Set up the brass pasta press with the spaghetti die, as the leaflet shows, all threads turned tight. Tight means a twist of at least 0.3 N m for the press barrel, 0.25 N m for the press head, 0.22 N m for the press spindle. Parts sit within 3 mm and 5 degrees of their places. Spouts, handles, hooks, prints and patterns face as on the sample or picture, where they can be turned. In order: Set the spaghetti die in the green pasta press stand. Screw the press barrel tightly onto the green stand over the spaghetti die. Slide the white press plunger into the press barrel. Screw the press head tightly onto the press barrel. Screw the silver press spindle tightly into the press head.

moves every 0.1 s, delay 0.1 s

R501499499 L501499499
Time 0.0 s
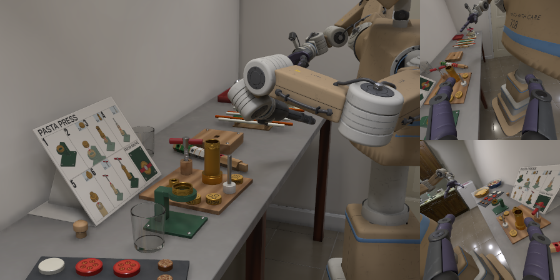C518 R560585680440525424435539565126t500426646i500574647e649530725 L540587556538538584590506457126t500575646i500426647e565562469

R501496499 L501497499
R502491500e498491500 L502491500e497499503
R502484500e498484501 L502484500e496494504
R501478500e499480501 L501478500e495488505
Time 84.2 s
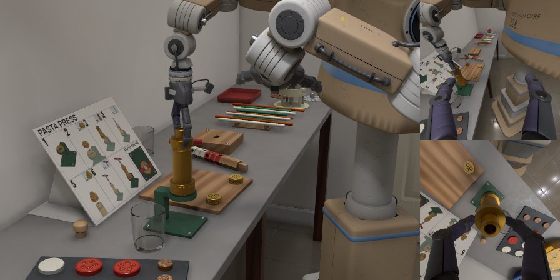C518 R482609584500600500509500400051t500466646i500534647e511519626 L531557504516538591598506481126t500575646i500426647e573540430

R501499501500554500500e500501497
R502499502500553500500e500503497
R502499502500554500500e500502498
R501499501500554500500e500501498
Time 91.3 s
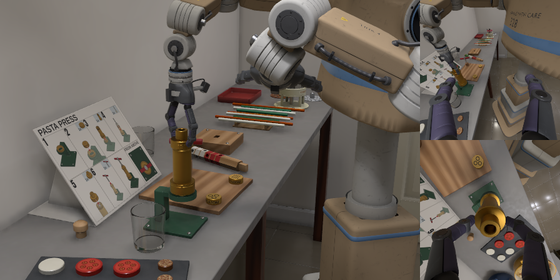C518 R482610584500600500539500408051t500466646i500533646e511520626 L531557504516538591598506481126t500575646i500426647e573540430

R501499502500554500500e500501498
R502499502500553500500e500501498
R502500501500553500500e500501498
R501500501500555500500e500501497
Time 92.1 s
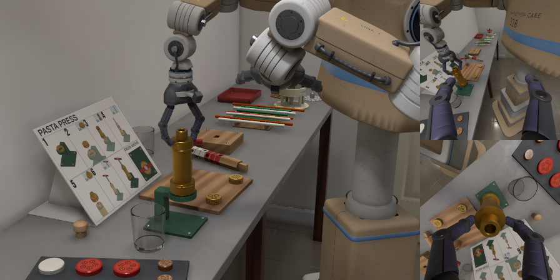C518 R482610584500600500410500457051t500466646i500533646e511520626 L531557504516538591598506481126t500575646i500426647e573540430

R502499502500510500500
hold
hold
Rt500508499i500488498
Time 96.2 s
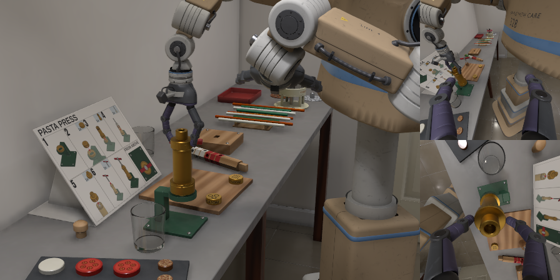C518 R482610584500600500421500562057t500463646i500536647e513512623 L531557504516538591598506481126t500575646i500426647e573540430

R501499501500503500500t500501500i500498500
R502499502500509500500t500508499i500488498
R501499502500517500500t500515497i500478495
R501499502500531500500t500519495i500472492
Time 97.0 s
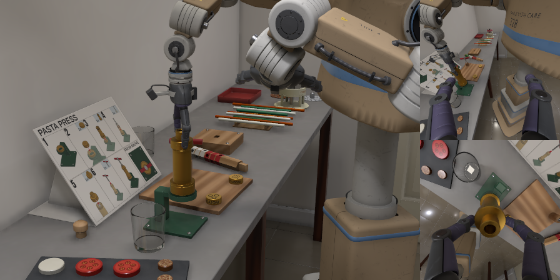C518 R482610584500600500495500600051t500466646i500534646e511517625 L531557504516538591598506481126t500575646i500426647e573540430

R502499502500551501500
R501499502500551501500
R501499502500552500500e500503496
R501499502500551500500e500499497
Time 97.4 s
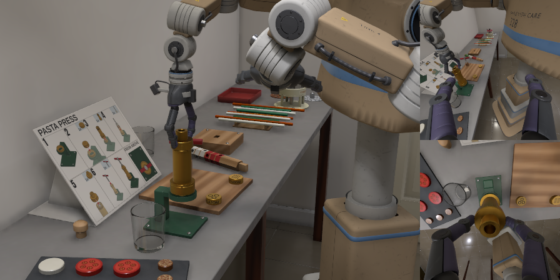C518 R482610584500600500567500574051t500466646i500534646e511520626 L531557504516538591598506481126t500575646i500426647e573540430

R502499502500550500500e500501498
R501499502500552500500e500501498
R501498502500551500500
R502499502500551500500e500501497
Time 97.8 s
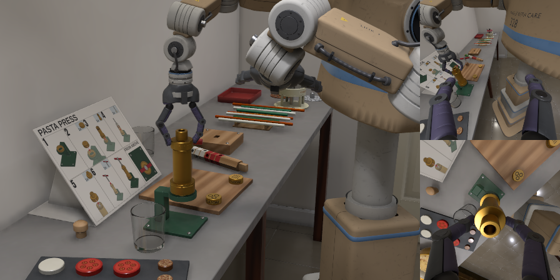C518 R482610584500600500599500517051t500466646i500534646e511520626 L531557504516538591598506481126t500575646i500426647e573540430

R502499502500552500500
R502499501500550500500e500501497
R502499502500551500500e501497495
R502499502500551500500
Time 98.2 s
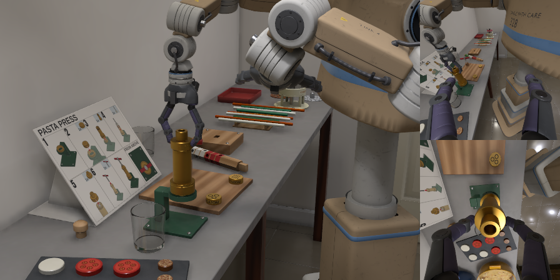C518 R482610584500600500576500435051t500466646i500534646e511520626 L531557504516538591598506481126t500575646i500426647e573540430

R502499502500551500500e500501497
R501499502499551500500
R501499501500551500500e500500497
R502499502500552500500e501497494
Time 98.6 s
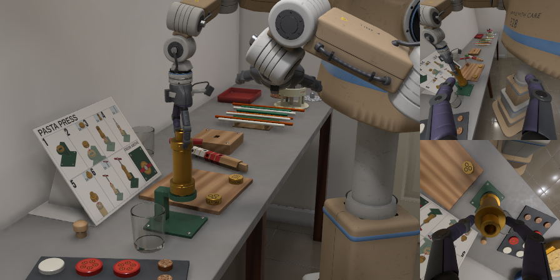C518 R482611584500600500509500400051t500466646i500534646e511521626 L531557504516538591598506481126t500575646i500426647e573540430

R502498501500549500500
R501499501500543500500e500501497
R501499502500536500500
R502498502500529500500
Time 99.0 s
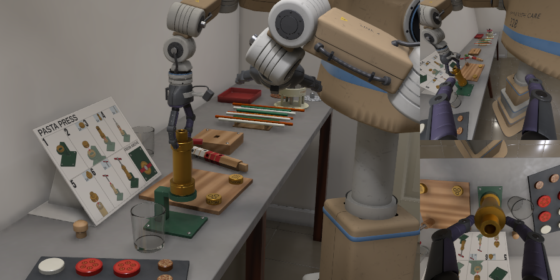C518 R482611584500600500452500412051t500466646i500534646e511520625 L531557504516538591598506481126t500575646i500426647e573540430

R502499502500525500500e500503497
R501499502500522500500
R501498501500518500500e500497498
R502498502500516500500
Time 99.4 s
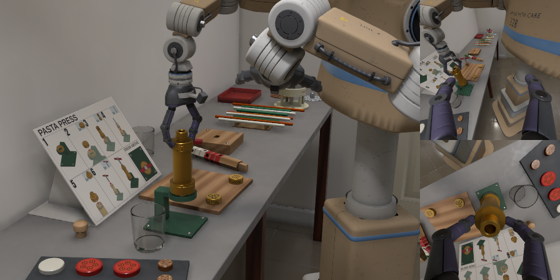C518 R482611584500600500423500436051t500466646i500534646e511520625 L531557504516538591598506481126t500575646i500426647e573540430

R501499501500514500500
R501499502500509500500
hold
hold
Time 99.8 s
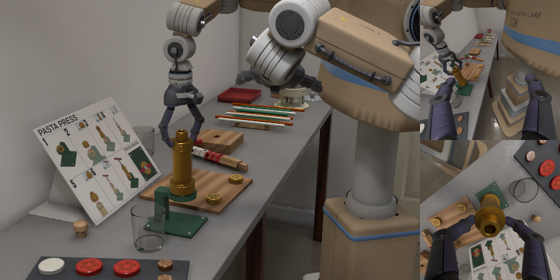C518 R482611584500600500416500445050t500466646i500533646e511521625 L531557504516538591598506481126t500575646i500426647e573540430

Rt500515497i500478495
R501497502500503500500t500505499i500493499
R501492502t500499500i500501500
R501485504500502501500t500497500i500503500e502486499
R502479514500498501500t500495500i500505500e503478510
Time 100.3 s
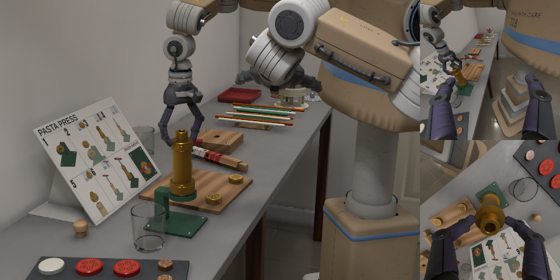C518 R481608585500600500415500447054t500465646i500535647e511518626 L530557504516538591598506481126t500575646i500426647e573540430

R502481527500494500500t500492500i500508500
R501494544499489499500t500494500
R500508556500485499500i500504500
R500515562500482500500
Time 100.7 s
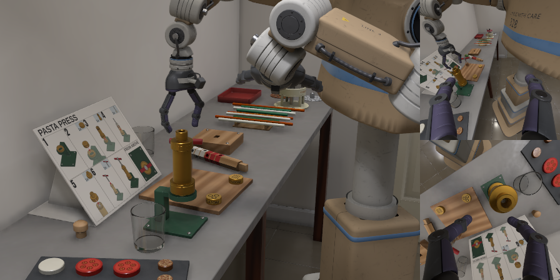C518 R482605602500600500425500434068t500458646i500542647e513514642 L531557504516538591598506481126t500575646i500426647e573540430

R500515560500480500500
R501516561500477500500
R501515560500477500500
R501515561501477500500
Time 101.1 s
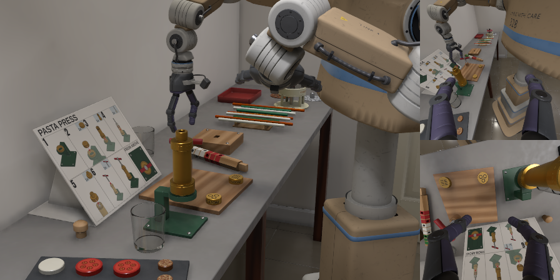C518 R482613628500600499450499413068t500457646i500542647e518517661 L531557505516538591598506481126t500575646i500426647e573540430

R500515560501477500500e513516530
R500516560501478500500e514519529
R501515559501481500500e513515523
R500514556500485501500e513515520
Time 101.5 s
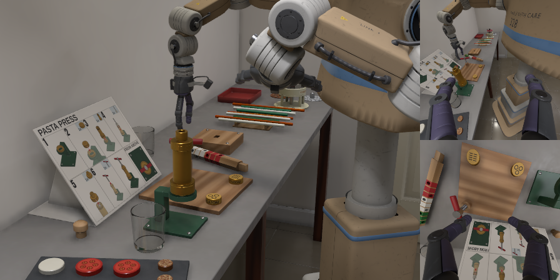C518 R482619651500600500477500403068t500457646i500542647e524522671 L531557505516538591598506481126t500575646i500426647e573540430

R501514549500489501500e510515514
R501513538501493500500e503515506
R500511525
R501509513
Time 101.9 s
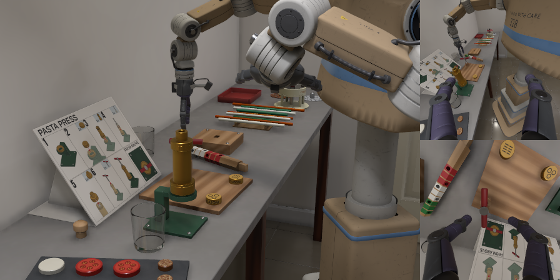C518 R482626672501600499491499400068t500457646i500542647e529529678 L531557505516538591598506481126t500575646i500426647e573540430

R501507506
R502504502
hold
hold
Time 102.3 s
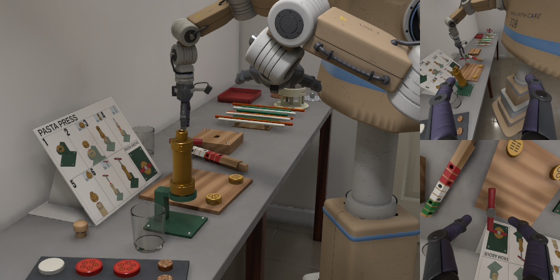C518 R482629674500600500491500400068t500457646i500542647e529530678 L530557505516538591598506481126t500575646i500426647e573540430

hold
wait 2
R501499498
R502498497
R502498498
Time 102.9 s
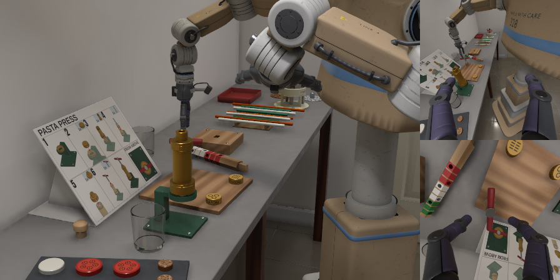C518 R482629673500600500491500400068t500457646i500542647e529530678 L530557505516538591598506481126t500575646i500426647e573540430

hold
hold
R502504500t500502500i500498500
R502511499t500512500i500488500
R502517499
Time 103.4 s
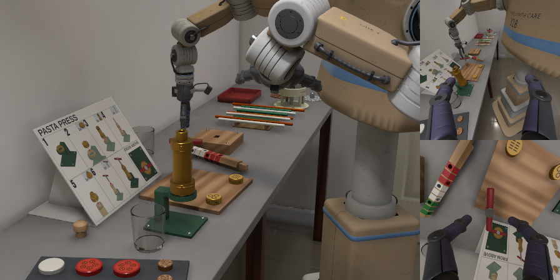C518 R482631673500600500491500400066t500458646i500541647e528532677 L531557505516538591598506481126t500575646i500426647e573540430

R501519500t500512500i500488500
R502514500t500502500i500497500
R502508500t500508498i500489497
R501504500t500502500i500498500
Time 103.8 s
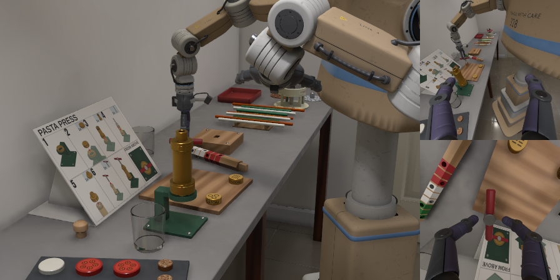C518 R482638673501600500491500400043t500470646i500530647e527536676 L530557505516538591598506481126t500575646i500426647e573540430

Rt500508498i500488497
R502499499t500501501i500499501
Rt500506499i500492498
Rt500498501i500502501
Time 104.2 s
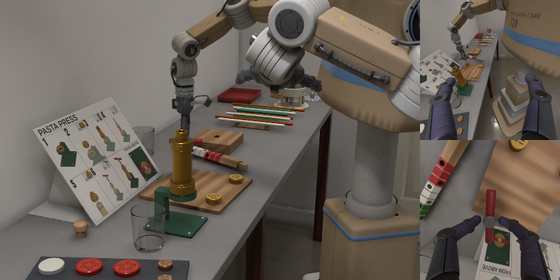C518 R482639673500600500491500400029t500476645i500522645e527537675 L531557505516538591598506481126t500575646i500426647e573540430

Ri500503501
Rt500503501i500499502
Rt500504500
Rt500505500
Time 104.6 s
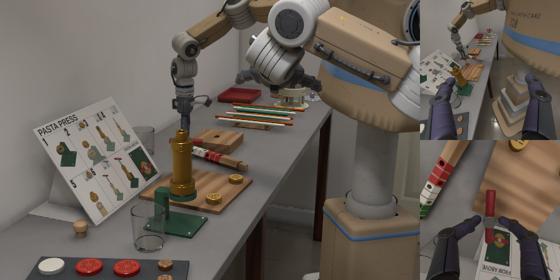C518 R482639673500600500491500400026t500479646i500521647e527537675 L531557505516538591598506481126t500575646i500426647e573540430

Rt500505500i500495500
Ri500494500
Rt500499500i500498500
Rt500507497i500488495
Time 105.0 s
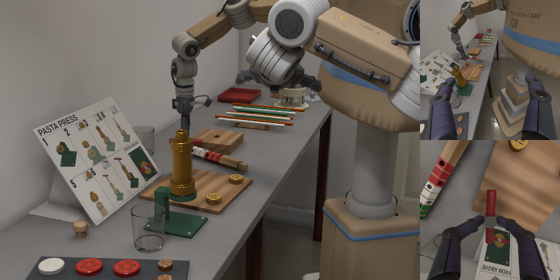C518 R482639673500600500491500400021t500481646i500519647e527536675 L531557505516538591598506481126t500575646i500426647e573540430

Rt500516493i500477489
Rt500523490i500470484
Rt500521490
Rt500521490i500470485
R502497499
